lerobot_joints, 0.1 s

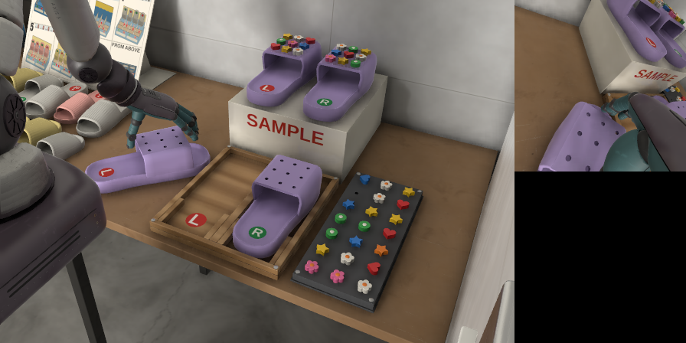R joints -27 47 -4 117 80 -29 -19, 493 93 62, 5 6 -100, 78 -63 0, 96, tips 15 -17 121, 21 107 124, 4 112 122, -13 112 119, -28 107 100. Torso joints 747. Base. Camera -233 -516 656, 71 37 -59, 46 -89 0
{"j1.pos": -26.7, "j2.pos": 46.9, "j3.pos": -3.7, "j4.pos": 117.0, "j5.pos": 79.6, "j6.pos": -28.8, "j7.pos": -18.7, "grip.pos": 100, "thumb_x.pos": 15.1, "thumb_y.pos": -17.2, "thumb_z.pos": 120.6, "index_x.pos": 20.8, "index_y.pos": 106.7, "index_z.pos": 123.7, "middle_x.pos": 3.8, "middle_y.pos": 111.5, "middle_z.pos": 122.4, "ring_x.pos": -12.7, "ring_y.pos": 111.6, "ring_z.pos": 118.8, "little_x.pos": -28.0, "little_y.pos": 107.3, "little_z.pos": 100.2, "t1.pos": 747.4, "forward.pos": 0.0, "left.pos": 0.0, "turn_left.pos": 0.0}

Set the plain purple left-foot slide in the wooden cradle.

{"j1.pos": -26.5, "j2.pos": 48.7, "j3.pos": -3.6, "j4.pos": 116.6, "j5.pos": 77.0, "j6.pos": -29.1, "j7.pos": -15.7, "grip.pos": 100, "thumb_x.pos": 15.5, "thumb_y.pos": -16.8, "thumb_z.pos": 120.4, "index_x.pos": 21.0, "index_y.pos": 111.2, "index_z.pos": 121.3, "middle_x.pos": 3.8, "middle_y.pos": 111.2, "middle_z.pos": 122.1, "ring_x.pos": -12.7, "ring_y.pos": 111.8, "ring_z.pos": 118.7, "little_x.pos": -28.8, "little_y.pos": 110.1, "little_z.pos": 97.7, "t1.pos": 747.5, "forward.pos": 0.1, "left.pos": 0.2, "turn_left.pos": 0.0}
